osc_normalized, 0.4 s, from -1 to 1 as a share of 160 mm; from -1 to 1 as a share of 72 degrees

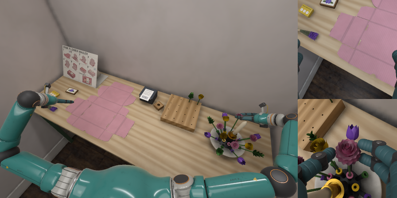R 495 -611 198, 53 45 -72, 37 -89 -28, 31, tips 0 -25 145, 12 23 146, -12 23 146. L 457 465 301, 60 23 -77, 7 -97 -23, 126, tips 0 75 145, 12 -74 147, -12 -74 147. Base. Camera 6 -117 898, 64 7 -76, 9 -100 -2

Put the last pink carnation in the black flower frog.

[-0.032, 0.015, -0.083, -0.002, -0.002, 0.000, 0.74, 0.000, 0.000, 0.000, 0.000, 0.000, 0.000, 0.000, 0.000, 0.000, 0.000, 0.000, 0.000, 0.000, 0.000, 0.000, -1.00, 0.000, 0.000, 0.000, 0.000, 0.000, 0.000, 0.000, 0.000, 0.000, 0.000, 0.000, 0.000]
